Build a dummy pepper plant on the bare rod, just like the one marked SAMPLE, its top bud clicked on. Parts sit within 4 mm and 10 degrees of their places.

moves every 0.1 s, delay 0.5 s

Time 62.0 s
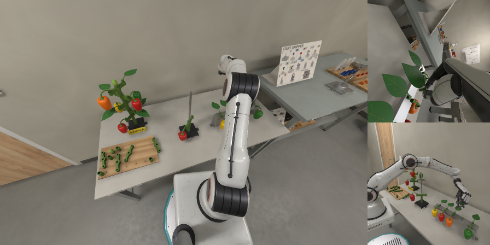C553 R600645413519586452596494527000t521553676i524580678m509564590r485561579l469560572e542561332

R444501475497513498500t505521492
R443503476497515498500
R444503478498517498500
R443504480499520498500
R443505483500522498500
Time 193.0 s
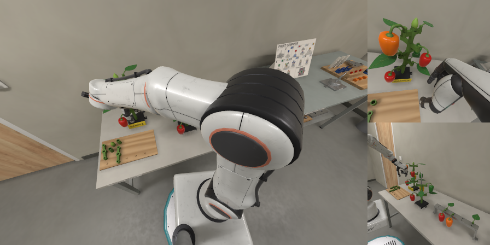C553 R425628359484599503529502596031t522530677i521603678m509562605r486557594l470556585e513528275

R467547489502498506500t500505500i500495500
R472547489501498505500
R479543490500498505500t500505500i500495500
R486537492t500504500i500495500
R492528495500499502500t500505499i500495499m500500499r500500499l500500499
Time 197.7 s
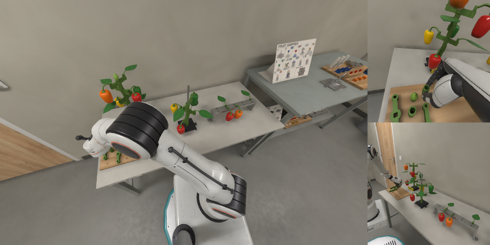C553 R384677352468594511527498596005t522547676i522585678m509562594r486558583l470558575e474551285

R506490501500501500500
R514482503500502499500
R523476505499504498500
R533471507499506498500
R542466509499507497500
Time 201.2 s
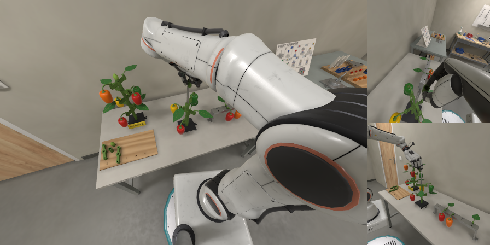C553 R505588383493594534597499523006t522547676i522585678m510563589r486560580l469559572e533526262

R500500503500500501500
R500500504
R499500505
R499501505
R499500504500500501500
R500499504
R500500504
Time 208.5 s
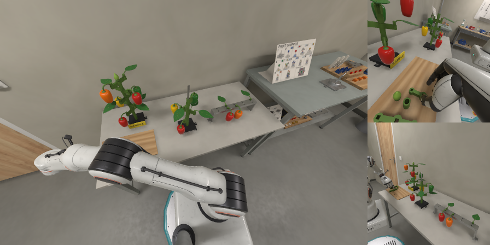C553 R389679329494594534596497527023t521535676i522597678m509562605r486557594l470556584e454575277

hold
hold
hold
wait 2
R501499501
hold
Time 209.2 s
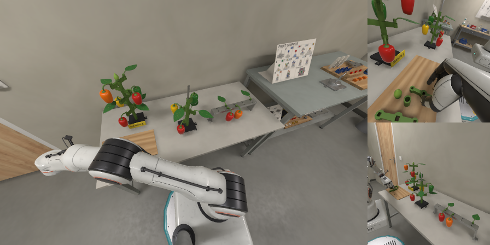C553 R389679329493594533596498528024t521535676i521598678m509562606r486557594l470556584e454575277

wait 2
R500506500500501500500
R500512500500502500500
R500516501500502501500
R500514501501501501500
R500513500
R500510499
R501505500
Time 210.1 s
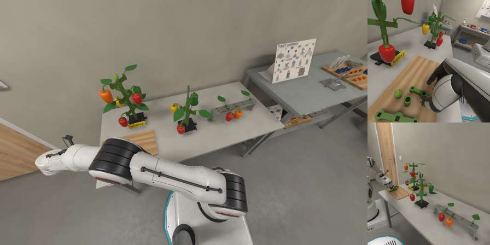C553 R389681329493594533596497526024t521535676i521598678m509562606r486557594l470556584e453578277

hold
hold
Rt500502500i500498500
Rt500504500i500496500
Ri500496500
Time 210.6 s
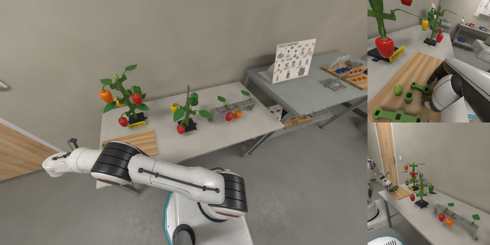C553 R388688329494594534597498525024t521535676i521598678m509562606r486557594l470556584e451582278

Rt500504500i500496500
Rt500503500i500496500
Rt500503500i500496500
Rt500503500i500495500
Rt500503500i500495500
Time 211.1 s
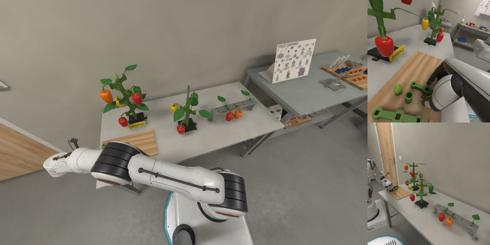C553 R388688329493594534597498525019t521538676i522595678m509562605r486557594l470556584e451581278

Rt500503500i500495500
Rt500501500i500498499
Rt500505499i501494498m500500497r500500498l500500498
Rt501510497i502490496m500499495r500500496l500500496
Rt501512497i502489497r500500496l501500496
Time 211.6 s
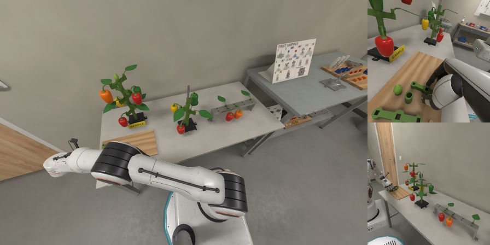C553 R388688329493594534597498525012t522542676i522589678m509562605r486557594l470556584e451581278

R501495500t501512497m500500495r500500496l501501496
R501489500i501489497m500500495r500500496l501501496
R500484500r500500496
R500483499m500500496r500501496l500501497
R501486499m500500496r499501496l500501497
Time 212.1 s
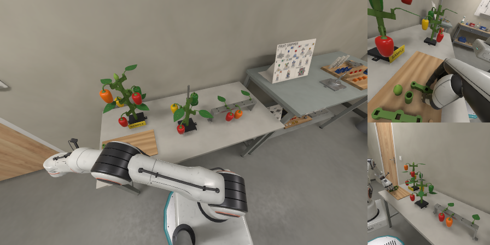C553 R388688329493594534597498525010t522543676i523587677m509561601r486557590l470556581e451581278

R502490500
Rm500500496r499501496l500501497
R501498500
Rm500501497r500502498l500501498
hold
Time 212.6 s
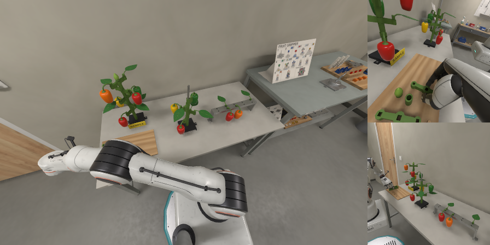C553 R388681329493594534597498525010t522543676i522587678m509562594r486558584l470558575e453578277

R501498500m500502498r500502499
R502491502
R505482505499499500500
R510472511498497499500
R515464518497496498500
R522457525496495498500
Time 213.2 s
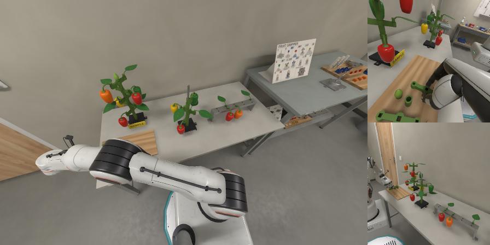C553 R388680329493594534597498525011t522543676i522587678m510563590r486559581l469559573e453577277

R527454529495494498500
R531452533494492498500
R534454533494492498500
R536457532494493498500
R538457532494492499500
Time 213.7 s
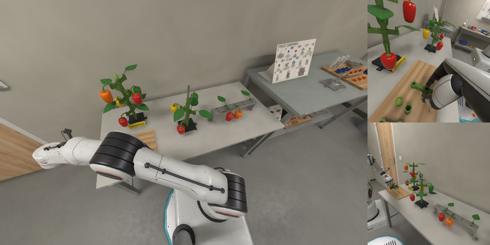C553 R393667335493595530595497530011t522543676i522587678m510564589r486560580l469559572e461564280

R541459530494492500500
R543460528495492501500
R545462526495492501500
R548463526495491501500
R549465524496490502500
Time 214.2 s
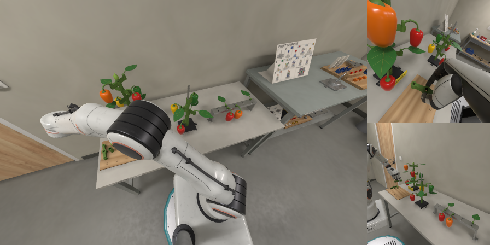C553 R411643352491598518590500544011t522543676i522587678m510564589r486560580l469559572e482545284

R551465522497490503500
R552466519497490503500
R554467517498490503500
R554469515500490504500
R556470514502489504500
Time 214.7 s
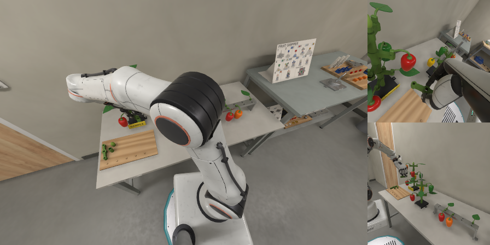C553 R434623366486599505580509559011t522543676i522587678m510564589r486560580l469559572e506532282

R557470514504489504500
R558471513505490504500
R558474512507490503500
R558476512509491503500
R555480512510493502500
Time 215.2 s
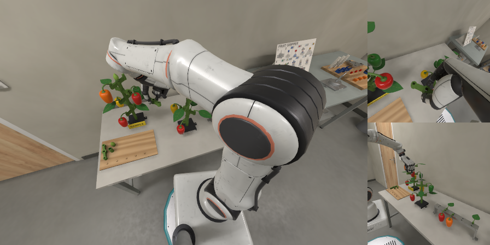C553 R465604376477597497564517575011t522543676i522587678m510564589r486560580l469559572e527526269

R552485513511495501500
R542493514510497500500
R534499513508499500500
R521505511505500500500
R509507507503501500500
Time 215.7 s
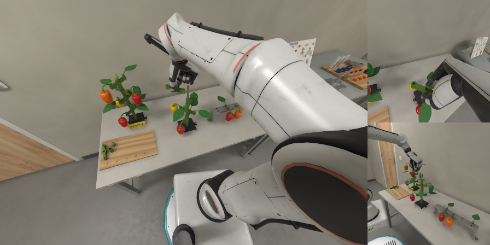C553 R493592382470595503548512587011t522543676i522587678m510564589r486560580l469559572e536527250

R502505504
hold
R500500500
hold
hold
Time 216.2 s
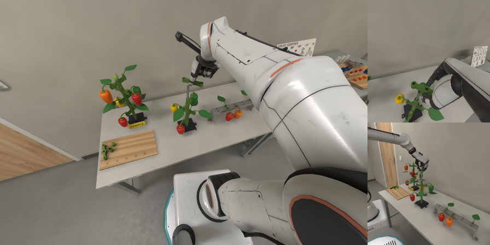C553 R511590389469594514543501590011t522543676i522587678m510564589r486560580l469559572e534527246

hold
hold
hold
hold
hold
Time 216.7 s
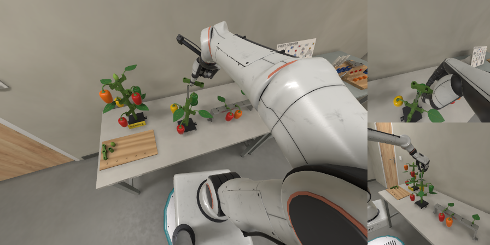C553 R511591390469594515544500590011t522543676i522587678m510564589r486560580l469559572e534527246

R498500499
R496500499
R495500499
R495500499
R495500499
R496500499
R496500499
R495500499
R495500500500499501500
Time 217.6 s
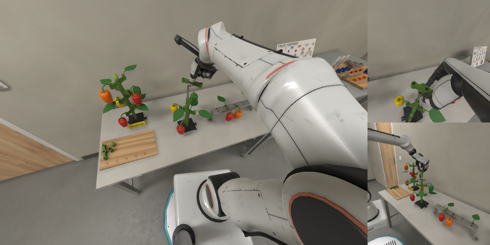C553 R509591389469594515544500590011t522543676i522587678m510564589r486560580l469559572e535527246

R495500500
R497501499t500513497i501490498r499501499
R498502499
R499504500501500500500
R500504500t501511497i502488496
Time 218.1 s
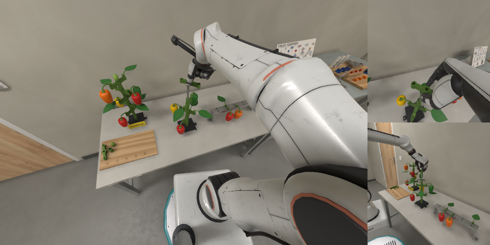C553 R506591389469594515544500590011t522543676i522587678m510564589r486560580l469559572e535527247

R501505500
R501505499
R501504500
hold
hold
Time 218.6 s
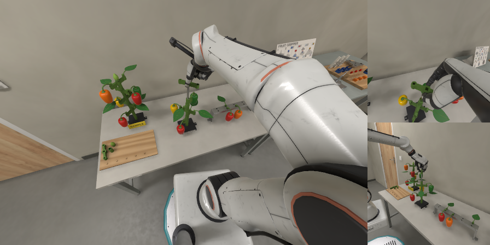C553 R504593389469594516544499590010t521545676i522589678m510564589r485561580l469559572e535527247

R501505499
R501513499
R501522500
R501529500
R501531499
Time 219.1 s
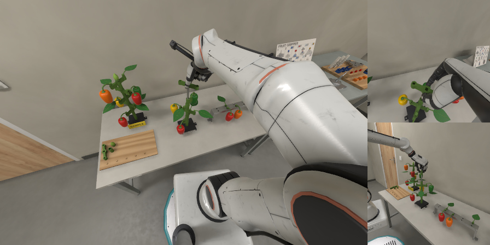C553 R504595389469594516544499590011t522544676i522588678m510564589r485561580l469559572e535527247

R501530499
R501524499
R501518499
R501512499
R501508500
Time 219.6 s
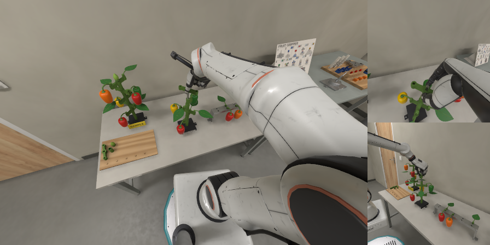C553 R504607389469594516543500590011t522543676i522587678m510564589r485561580l469559572e535527249

R501503500
hold
R501500499
hold
hold
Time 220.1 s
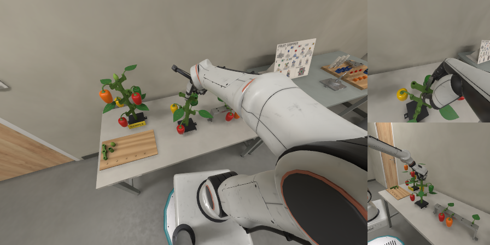C553 R504616389469594516544499590011t522543676i522587678m510564589r485561580l469559572e534526251

Rt500506498i501495499
R501499500t499500500i500499500
Rt500499500i500501500
Rt500498500i500501500
Rt500498500i500502500
Rt500498500i500503500
Rt500496500i500506500m500498506r500500504l501498504
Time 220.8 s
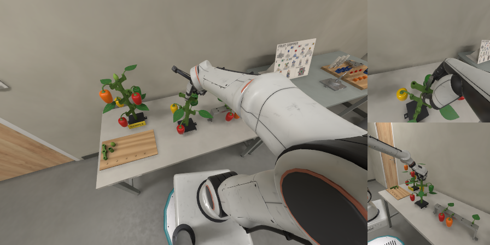C553 R504616389469594516544499590012t522543676i522588678m510564589r485561580l469559572e534526251

R502496498t500496500i499506500m500499506r500499505l500499505
R505490497t500491500i499510500m499499511r500498505l501496506
R511483494t500492500i500508500m499499508r501496506l501498507
R518479492i500506500m499501506r500498505
R524480491500501499500m500500503r500500503l501500505
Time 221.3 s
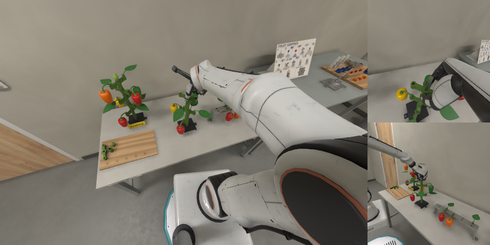C553 R505616389469594516544499590017t522539677i522592678m510563590r485561580l469559573e534526251

R528486493501501498500m500500503r500500503
R534497496500504496500m500500503r500500503
R544511500498510495500m500500503r500500503
R547523506494516496500r500500503l500500501
R547532513491521497500r500500502
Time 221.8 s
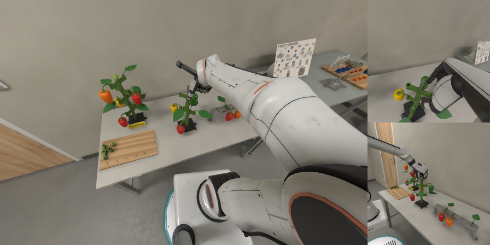C553 R512608386469594517544499590032t522530676i522603678m509563601r486557589l470555583e534528244

R546536519489523496500
R545537522489523495500
R544535524490522493500
R543534525491520492500
R544535525492518490500
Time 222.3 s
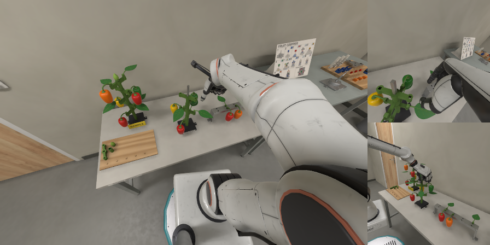C553 R534615388477596515562502578032t522530676i522603678m509562605r486557594l469555585e532527250

R544536525493516489500
R541534522495512489500t500505500i500495500
R538533519496509490500
R532530516497507491500
R526527513498505492500t500504500i500495500
